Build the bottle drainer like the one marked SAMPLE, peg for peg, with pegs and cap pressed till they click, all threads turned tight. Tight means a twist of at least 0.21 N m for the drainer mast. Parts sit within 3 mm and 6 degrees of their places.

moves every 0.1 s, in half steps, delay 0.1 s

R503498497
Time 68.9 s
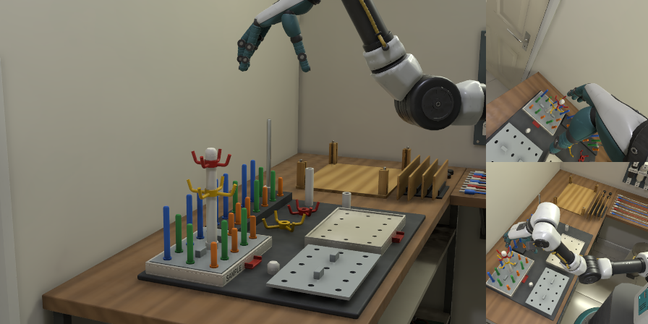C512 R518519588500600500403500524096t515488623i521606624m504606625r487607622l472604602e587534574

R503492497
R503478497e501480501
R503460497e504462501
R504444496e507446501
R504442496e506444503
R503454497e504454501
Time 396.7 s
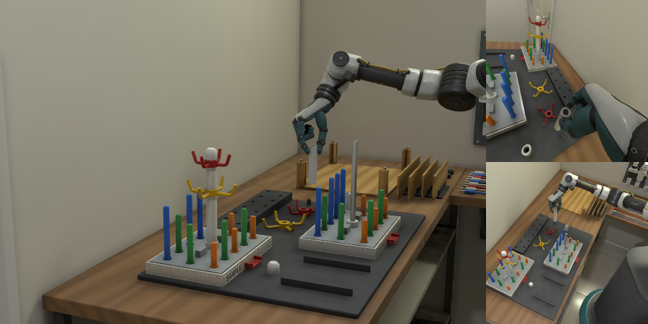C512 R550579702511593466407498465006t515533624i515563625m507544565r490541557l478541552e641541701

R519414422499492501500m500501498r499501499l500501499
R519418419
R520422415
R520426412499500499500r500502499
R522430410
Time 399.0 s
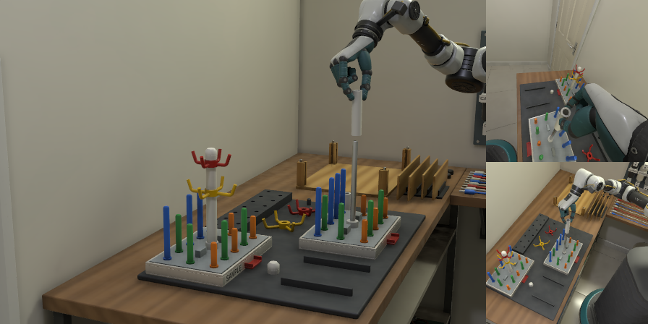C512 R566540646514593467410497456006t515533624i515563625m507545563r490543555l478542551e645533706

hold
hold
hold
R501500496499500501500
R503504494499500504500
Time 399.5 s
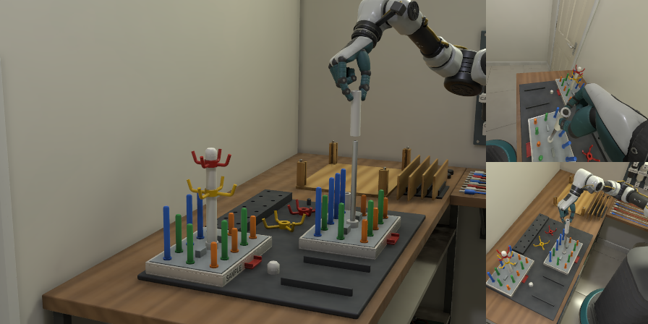C512 R566541646514593467410498456006t515533624i515563625m507545563r490543555l478542551e645534705

R501506496
R501508496
R500512497
R500514497
hold
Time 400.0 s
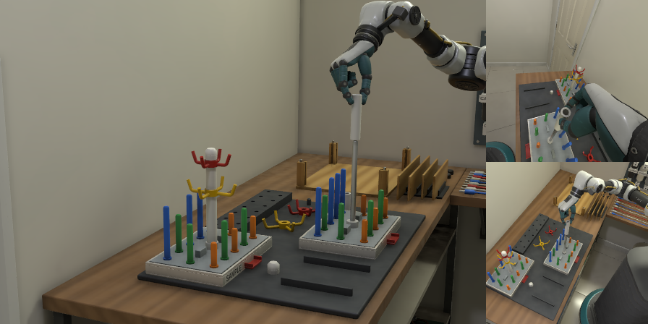C512 R566543646512593466410496456006t515533624i515563625m507545563r490543555l478542551e648531708

hold
hold
R500520497
R500544497
R500570497
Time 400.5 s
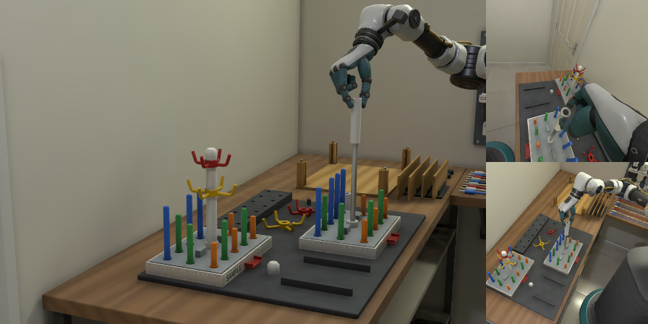C512 R566547646512593466410496456006t515533624i515563625m507545563r490543555l478542551e650531708

R498584496
R498594496
R500596497
R500596497
R500594497
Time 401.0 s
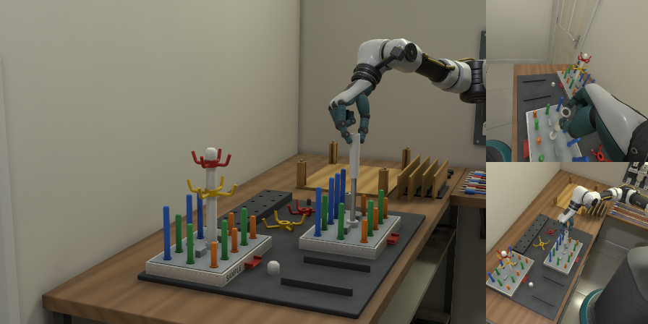C512 R566570646512593466410496456006t515533624i515563625m507545563r490543555l478542551e654545704

R501584496
R500570497
R500552497
R500532497
R501514499
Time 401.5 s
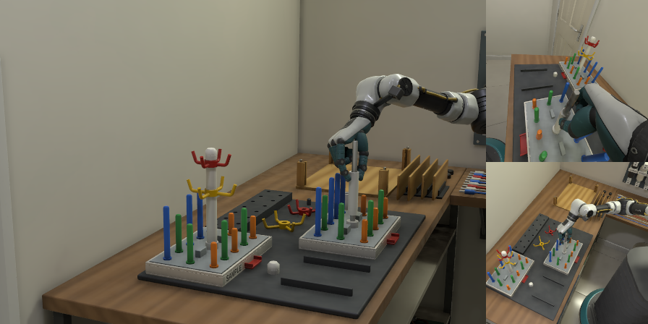C512 R566587646512593466410496456006t515533624i515563625m507545563r490543555l478542551e657558697

R501504499
hold
hold
hold
Rt502507498i501492498
R500496497t500499500i500499500
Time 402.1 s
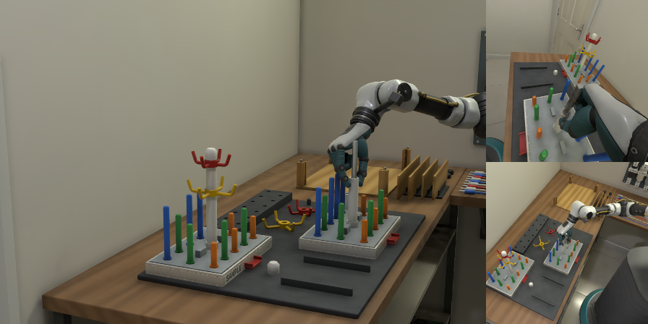C512 R566590646512593466410496456006t515533624i515563625m507545563r490543555l478542551e658559696

Rt500498500i500502500
R500496497t500496500i500504500
Rt500491500i500509500m500500502r500499502l500499501
Rt500491500i500509500m500499506r500496503l501497503
Ri500505500m499500507r500499505l500499504
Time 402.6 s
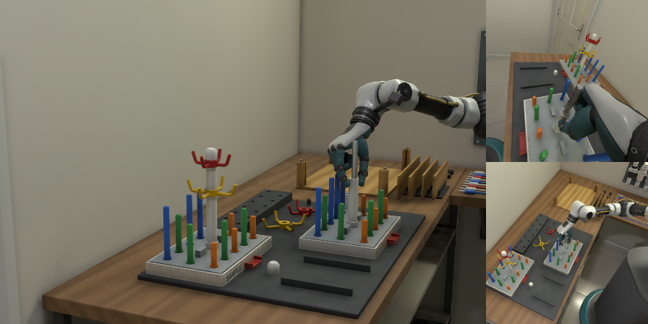C512 R566589646512593466410496456017t515525624i515570625m507545564r490542557l478541551e658559696

Rm499500506r500499504l500499503
R500490497m500500506r500500507l500501504
R500478497r500499505l501499504
R496470502500504500500m500500502r500500504l501499504
R489472509500508500500m500500501
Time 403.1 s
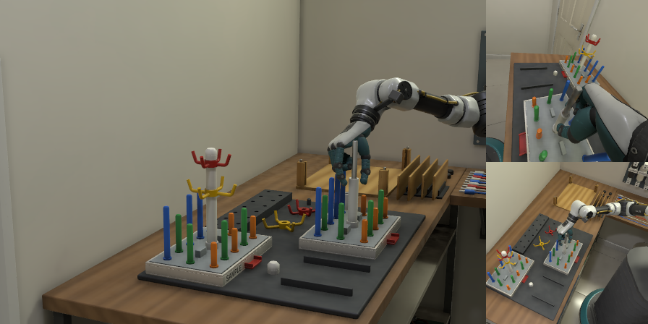C512 R566588646512593466410496456023t515521624i515573625m507544573r490540564l478540557e657558696

R474474525500516500500
R453476541500524500500
R433484550501532499500
R421500549503536500500
R413520542503538500500
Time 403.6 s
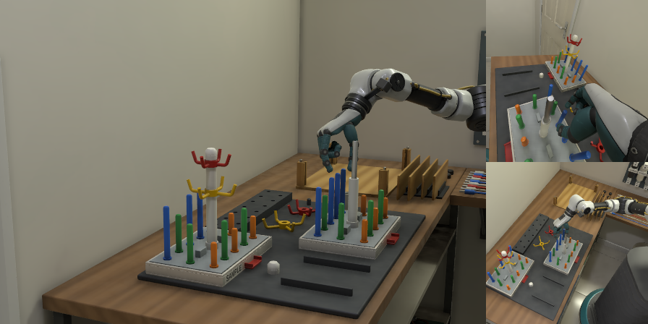C512 R555582655506593464403496474023t515521624i515573625m507544574r490540566l479539559e651559693

R412542532503538500500
R414560524501540499500
R423574518501540499500
R438582513503538500500
R456588508503534500500
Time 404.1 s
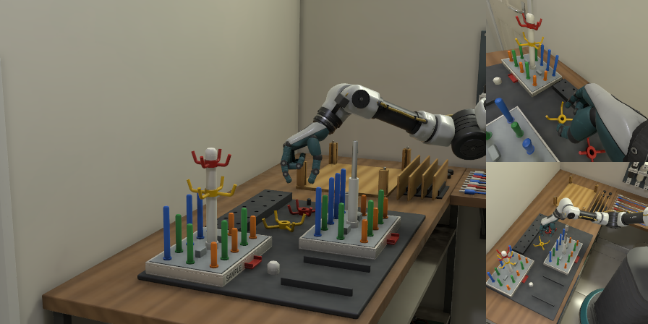C512 R533596663495593465400498507023t515521624i515573625m507544574r490540566l479539559e638571672

R476580502503526500500
R490562499504516501500
R499538499
R504516498501502501500
hold
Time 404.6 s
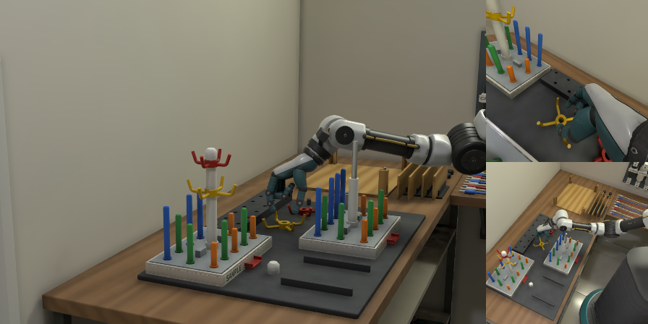C512 R528612664490594468403498523023t515521624i515573625m507544574r490540566l479539559e637574663

hold
R501496499
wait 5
R504494498
hold
hold
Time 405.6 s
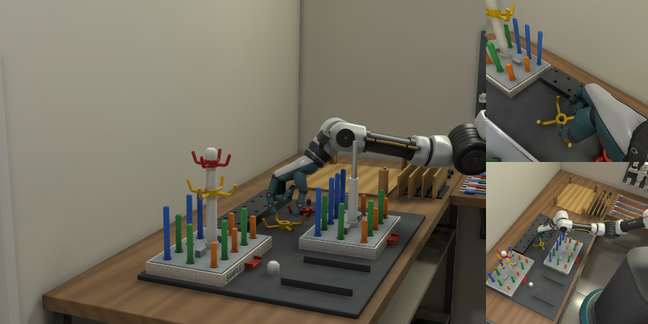C512 R529612664490594467403497523023t515521624i515573625m507544574r490540566l479539559e637574664

hold
R503510500
R503524500
R503534497
R503530497
R503518497
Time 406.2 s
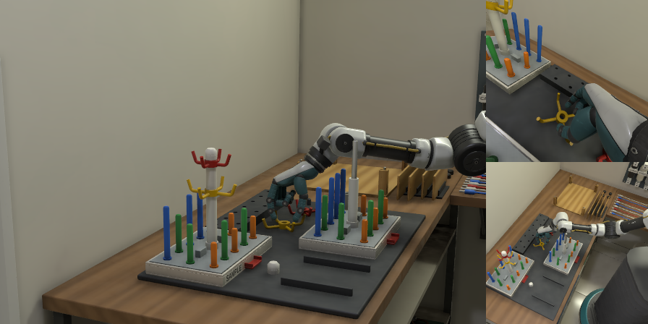C512 R529617664490594467403498523023t515521624i515573625m507544574r490540566l479539559e637575662

hold
hold
Rt500503500i500496500
hold
hold
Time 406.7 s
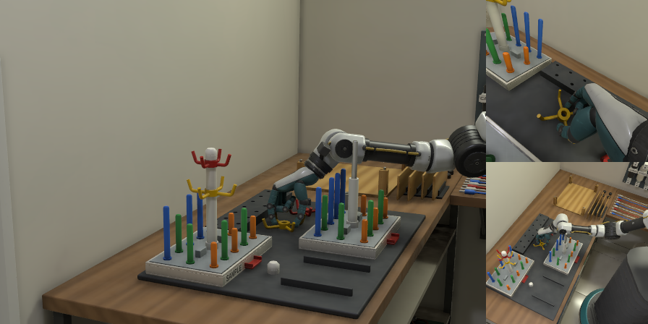C512 R529619664490594467403497523021t515521624i515571625m507544574r490540566l479539559e637575662

Rt500504500i500496500
hold
Ri500496500
Rt500499500i500496500
Ri500496500
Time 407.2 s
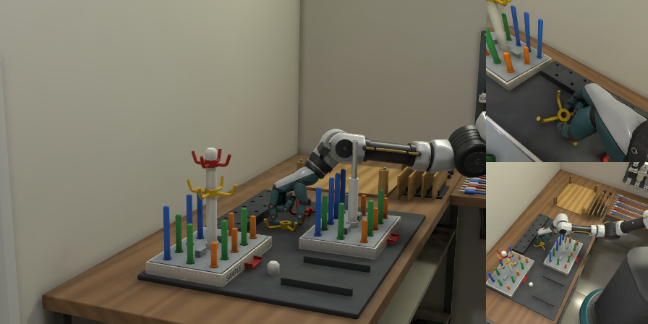C512 R529619664490594467403498523017t515523624i515567625m507544574r490540566l479539559e637575662

Ri500496500
Ri500496500
Ri500498500
Rt500504500i500497499
Rt500509499i501493498m500500497r500500498l500501498
Rt501512498i502490497r500500497l501500497
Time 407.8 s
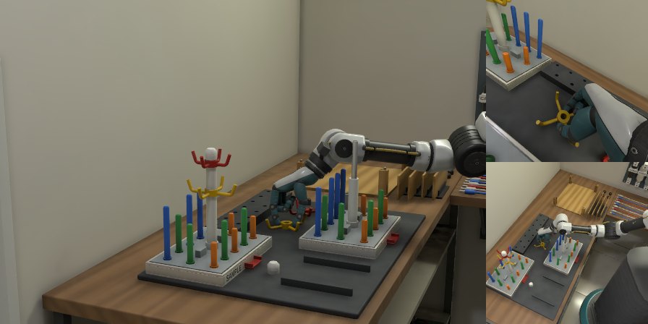C512 R529619664490594468403497523016t515523624i515563625m507544574r490540566l479539559e637575662

R501494499m500500497l501500497
R500478497500498500500t500513498i501489497m500500497r500500497l501501498
R503454497499494501500t500508498i501493498m500500497r500500497l500500498
R513426493499484501500t500505499i500495499m500500497l500500498
R529412486500474500500m500500497r500500497l500500498
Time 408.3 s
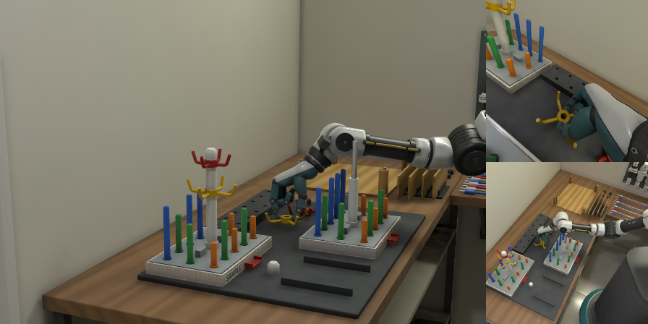C512 R529613663491594467402497520014t515524624i516562625m507544569r490540561l479540555e637575663

R540404478500466500500t500506499r500501498
R547404470500464500500t500507499i501493498m500500498l500501499
R547404462500462500500t500508499i501492498m500500498r500501499l500501499
R543404458500464500500t500509498i501491497m500501498r500501498l500501499
R540402455499464499500t501511498i502490497m500501498l500501498
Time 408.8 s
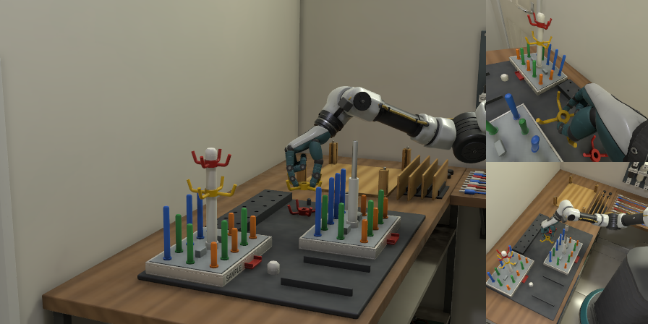C512 R540589656501594466401497489014t515524624i515562625m507544565r490541558l478541553e641568677

R538402454499466499500t501512497i502489496m500501498r499501498
R541404456499468499500i502489497
R547404459500468500500t500512497r499501499
R561412470500468500500r500501499
R574424480500470500500
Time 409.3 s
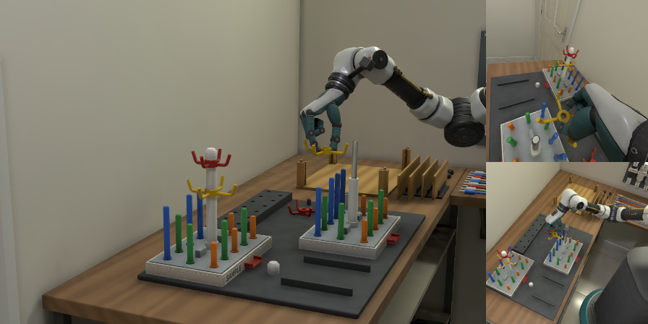C512 R552566647510594468408497462014t516525624i516562626m507545563r490543556l478542551e639559687

R579444492499474499500
R571462498499480499500
R545486499499486499500
R523502497499492499500
R506508497499496499500t500509498i501490497
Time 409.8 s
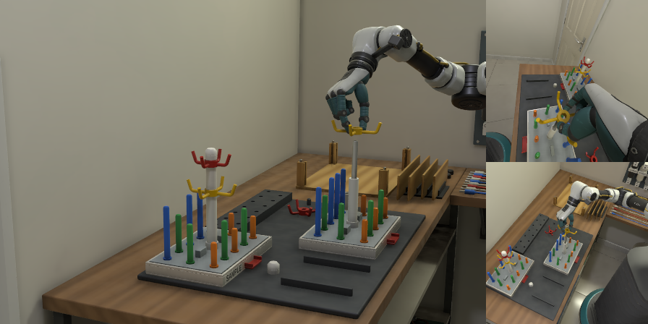C512 R566559646515594470414497448014t515525624i516562626m507545563r490543556l478541551e648543703

R500502497t500505499i500494498
Rt500504499i500495498m500499501r500500501l500500501
Rm500499502r500499502l501499502
Ri501495499m500499503
Rr500499502
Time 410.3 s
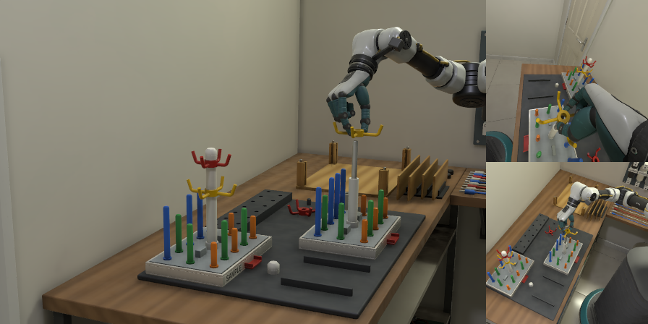C512 R566560646516594470415497447014t515524624i515562625m507544565r490542558l479541553e649541704

hold
hold
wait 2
R498498496
hold
hold
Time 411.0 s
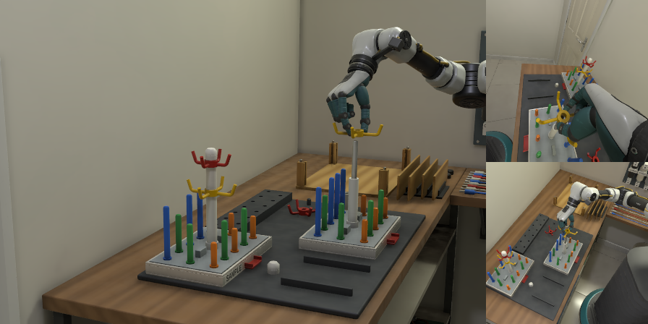C512 R566560646516594470415498447014t515524624i516562626m507544566r490542559l479540553e648542703

R500498497
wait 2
R498500496499504504500
R498502493499508507500
hold
R500500494500504503500
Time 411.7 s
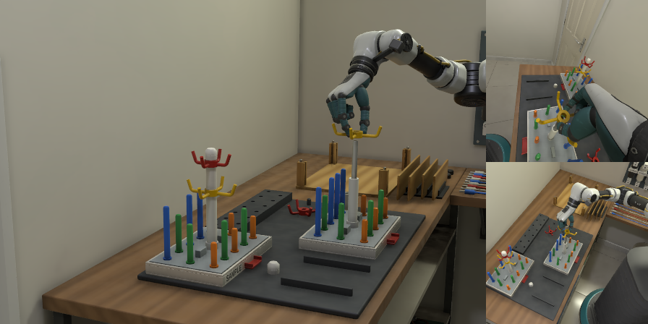C512 R566561646512594469413495450014t515524624i516562626m507544566r490542559l479540553e651540705

R498502496
R500508497
R500512497
R500514497
hold
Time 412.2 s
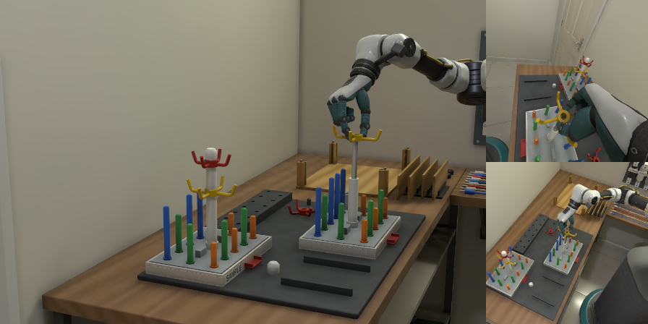C512 R565563646511594468413494451014t515524624i516562626m507544566r490542559l479540553e651541705

Rt501506499l500500501
Rt501505499
hold
hold
R501516499
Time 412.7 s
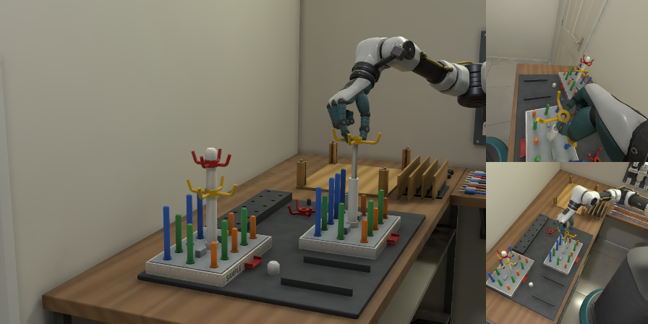C512 R565564646511594468413494451014t516525624i516563626m507544566r490542559l478540554e651542705

R500536497
R501558496
R501568496
R500564497
R500552497i501493498
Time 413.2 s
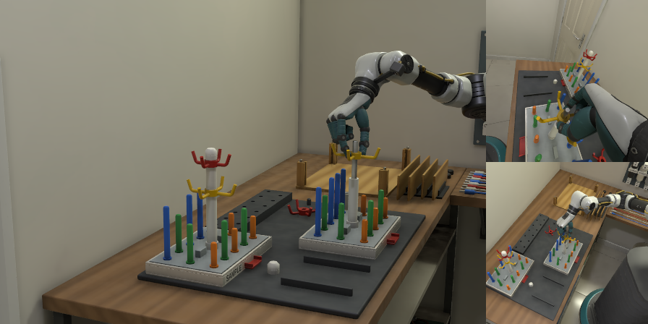C512 R565576646512594468413494451014t516525624i516563626m507544566r490542559l478540554e654552700

R501536496i501494498
R501526496500500500500
R501512499
hold
hold
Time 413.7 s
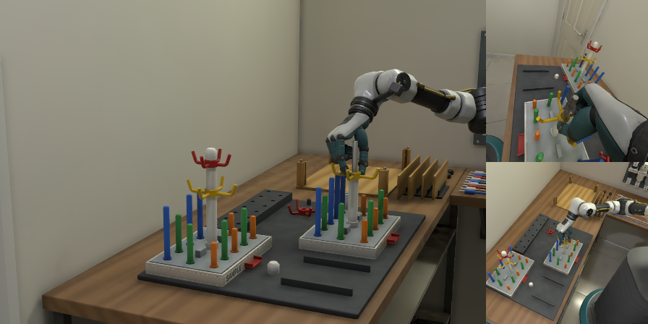C512 R565584646512594468413494451014t516525624i516563625m507544566r490542559l478540554e655556697

hold
Rt500502500i500497500
Rt501500500i500499500
Rt500498500i500502500
Rt500496500i500504500
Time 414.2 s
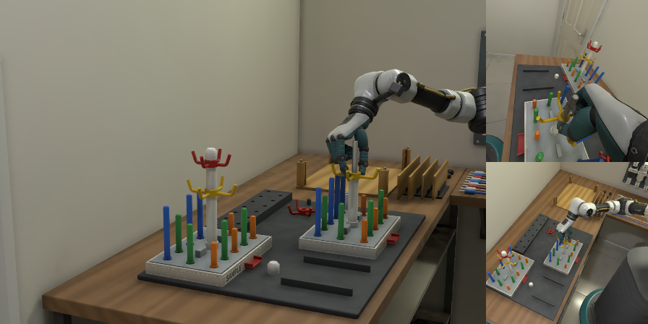C512 R565584646512594468413494451015t516524624i515564626m507544566r490542559l478540554e655556697

Rt500495500i500505500
Rt500498500i500507500m500500501r500500501l500500501
Rt499500500m500499504r500499503l500499502
Rm499500506r500498503l500499504
Rm499500506r500498503l501499504
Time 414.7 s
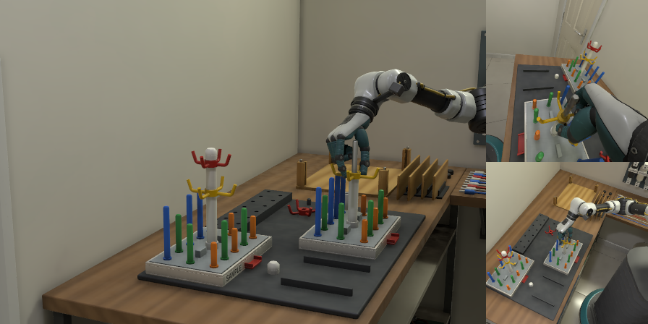C512 R565584646512594468413494451022t516521624i516572626m507543569r490541561l478540555e655556697

Rr500499503
R500490497m500500502
R500478497l500500501
R497468503500496500500m500500501r500501501
R492466517500490500500r500501501
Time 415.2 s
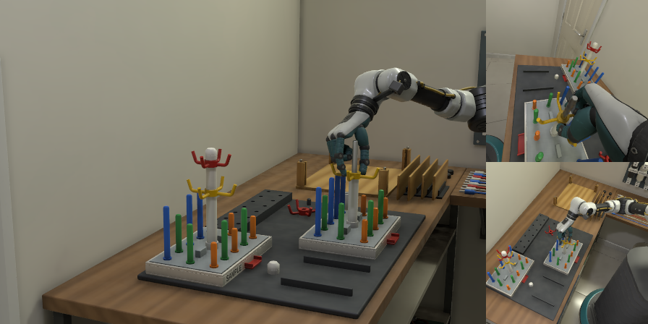C512 R565581646512594468413494451022t515521624i516572626m506543574r490539565l479539559e655554698

R483470542501484499500
R474470569503476500500r500500501
R471480589503478500500
R473498601
R483526602501500499500
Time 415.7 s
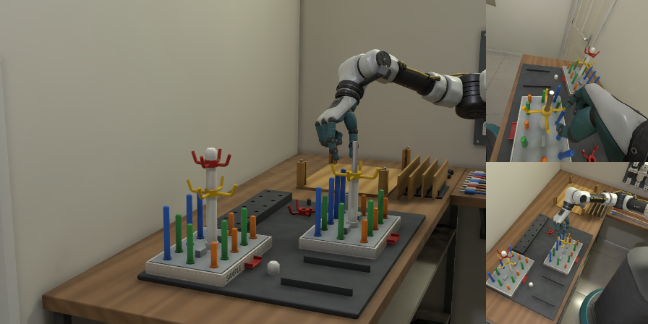C512 R560575661516594472421495438022t515521624i516572626m506543574r490540566l478539559e647546701

R496550598501510499500
R512566592503514500500
R528572587503512500500
R538570582
R545568578503498500500
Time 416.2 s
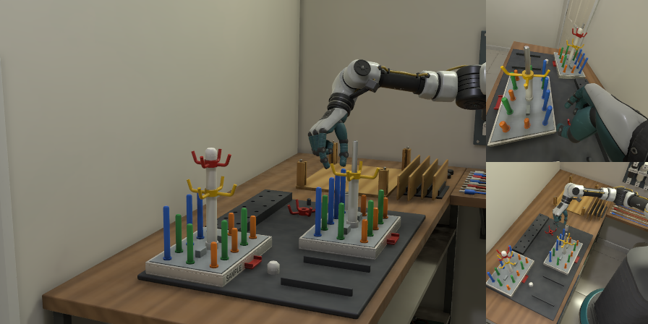C512 R561590685515595471417496444022t515521624i516572626m506543574r490540566l478539559e653541705

R543558565503494500500
R537546549503494500500
R526536530
R515530514
R504520501
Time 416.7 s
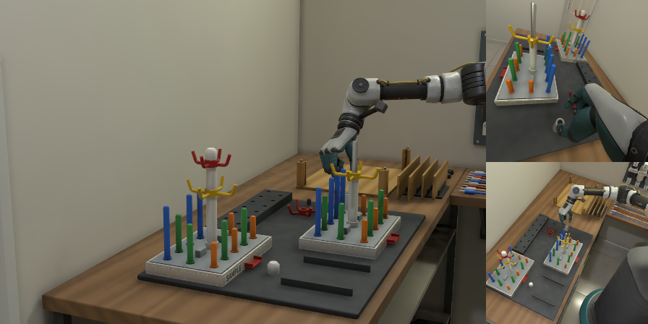C512 R569603699516595473419497442022t515521624i516572626m506543574r490540566l478539559e655541706

R501508496
hold
hold
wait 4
R501494499
hold
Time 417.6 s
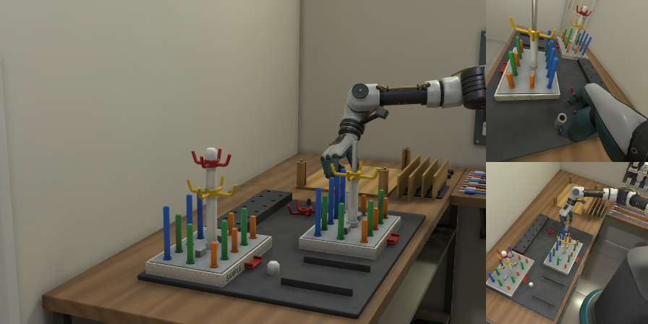C512 R570606699516595473419497442022t515521624i516572626m506543574r490540566l478539559e655543705

hold
hold
R503510497
R503524497501498499500
R500534497
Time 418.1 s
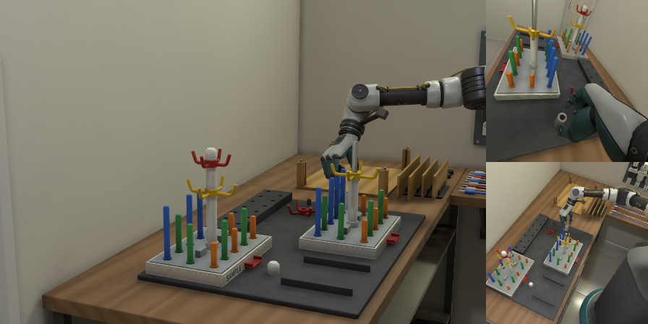C512 R570607699516595473419497441022t515521624i516572626m506543574r490540566l478539559e654543705

R500530497
R500518497
R503504497
hold
hold
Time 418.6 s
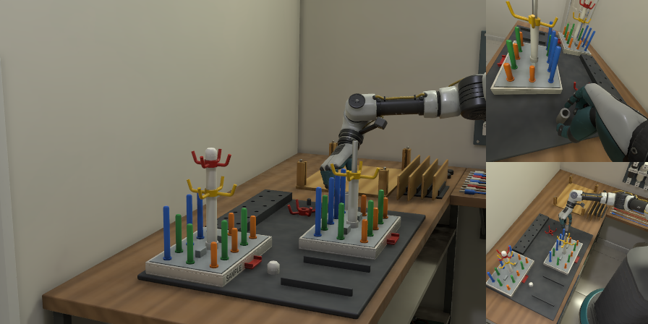C512 R570613699517595474419498441022t515521624i516572626m506543574r490540566l478539559e652549701

hold
Rt500504500i500494499
hold
Rt499504500i499495500
Rt499503500i499497500
Rt500503500i500497500
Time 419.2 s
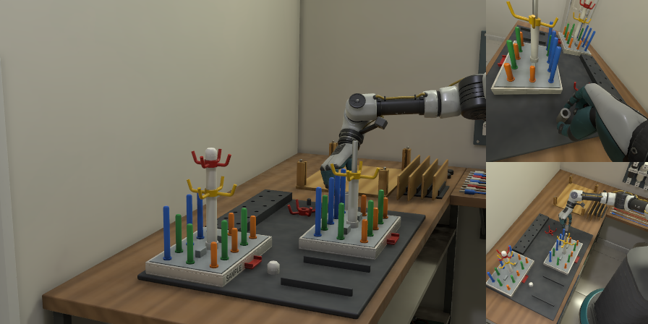C512 R570613699517595474419498441016t515525624i516567625m506543574r490540566l478539559e652549701

Rt500503500i500495500
Rt500504500
Rt500504500i500496500
Rt500504500i500495500
Rt500502499i500496499
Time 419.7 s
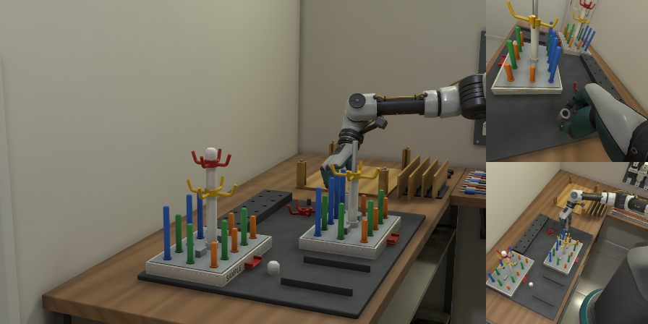C512 R570613699517595474419498441009t515529624i515563626m506543574r490540566l478539559e652549701

Rt501508498i502491497m500500498r500500498l500500499
Rt502515495i503485494m500500497r500500497l501500497
R501484499t502517495i503485494m500500497
R501462496t502517495i502485495m500500497r500500497l501501497
R500432486501496501500m500500497r500500497l501501498
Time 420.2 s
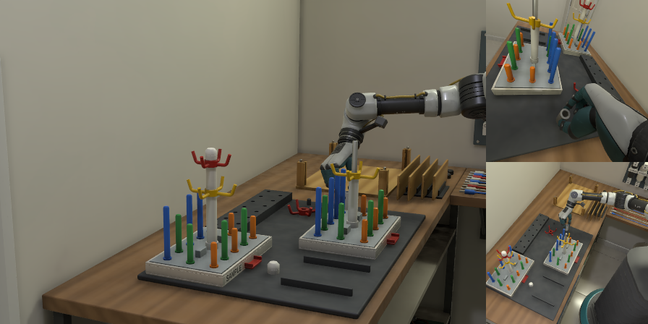C512 R570611699517595474419498441007t515530624i517560625m506544571r490540563l479539557e653548702

R501410467501488501500m500500497l500500498
R499398449500484500500m500500497r500500497l500500498
R498398435499482499500
R495402427499486499500m500500497r500501497l500501498
R494402422
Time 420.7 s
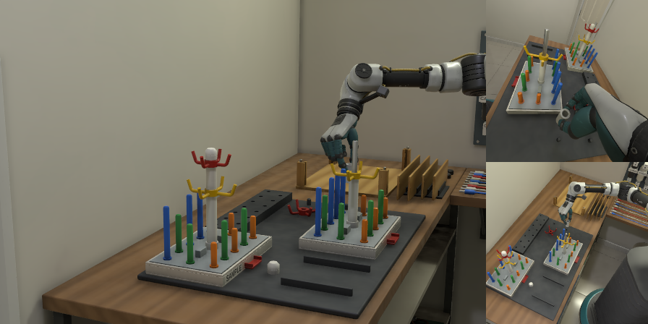C512 R569589689519595476426498432007t515530624i516560625m506544567r490540559l479540554e655536708

R492406421m500500497l500501498
R492408418499506501500m500500497r499501498
R492412415499516501500
R492414413500522500500
R493420408500526500500m500501499r500502499l500501499
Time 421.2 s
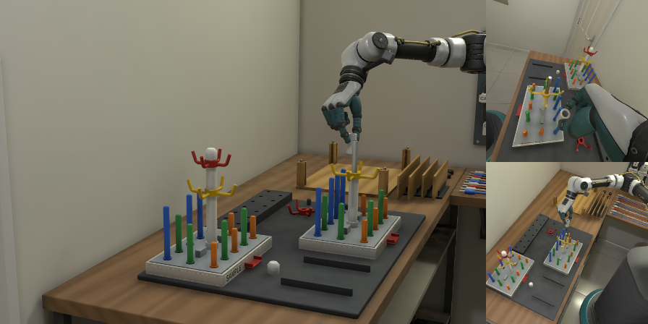C512 R567567669518595475423498436007t515530624i516560625m506544563r490541556l478541551e655522712

R493428405497530500500
R496442411497528500500
R496458422499522499500
R497478445500516500500
R496498469
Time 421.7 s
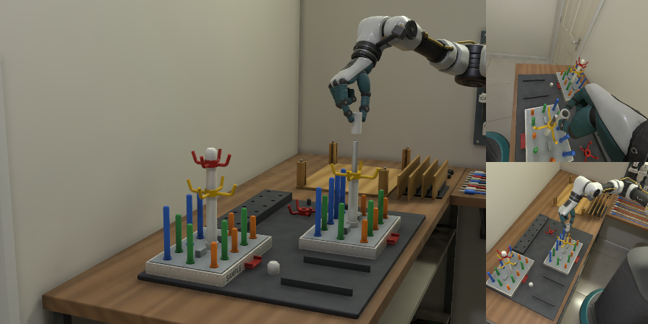C512 R566552647512595472411497455007t515530624i516560625m506545562r490543556l478542551e649534707

R500508489500504500500
R501506496
hold
hold
hold
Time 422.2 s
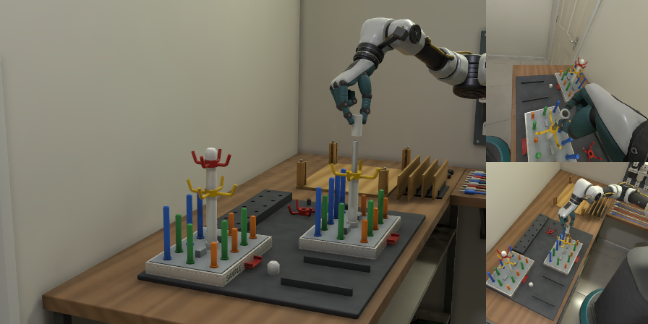C512 R566554646511595471410497456007t515530624i516560625m506545562r490543556l478542551e649536706

hold
hold
R498498496
hold
R498498496
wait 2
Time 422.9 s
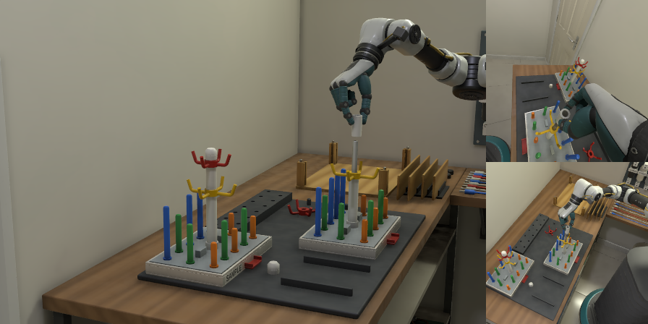C512 R566554646511595471410498456007t515530624i516560625m506545562r490543556l478542551e649537706

R497500494
R496504493501500499500
R497506494
R498508496
R500512497
